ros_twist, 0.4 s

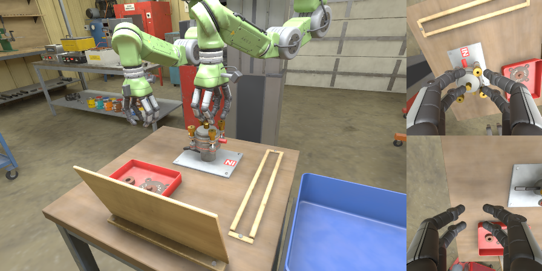R 451 -219 947, 0 0 -100, -1 100 0, 32, tips 18 -24 146, 18 24 147, -18 24 146, -18 -24 147. L 436 35 994, 1 -1 -100, 96 -27 1, 32, tips 18 24 146, 18 -24 146, -18 -23 146, -18 23 146. Base. Camera 973 296 1251, -77 -42 -47, -45 89 -5

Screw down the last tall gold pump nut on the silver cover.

right_twist: {linear: {x: 0.000, y: 0.001, z: 0.000}, angular: {x: 0.00, y: 0.00, z: 0.00}}
right_gripper: {position: 0.032}
right_thumb: {thumb_x: 0.000, thumb_y: 0.000, thumb_z: 0.000}
right_index: {index_x: 0.000, index_y: 0.000, index_z: 0.000}
right_middle: {middle_x: 0.000, middle_y: 0.000, middle_z: 0.000}
right_ring: {ring_x: 0.000, ring_y: 0.000, ring_z: 0.000}
left_twist: {linear: {x: 0.016, y: 0.194, z: -0.018}, angular: {x: -0.01, y: -0.01, z: 1.92}}
left_gripper: {position: 0.031}
left_thumb: {thumb_x: 0.000, thumb_y: 0.000, thumb_z: 0.000}
left_index: {index_x: 0.000, index_y: 0.000, index_z: 0.000}
left_middle: {middle_x: 0.000, middle_y: 0.000, middle_z: 0.000}
left_ring: {ring_x: 0.000, ring_y: 0.003, ring_z: 0.001}
cmd_vel: {linear: {x: 0.000, y: 0.000}, angular: {z: 0.000}}
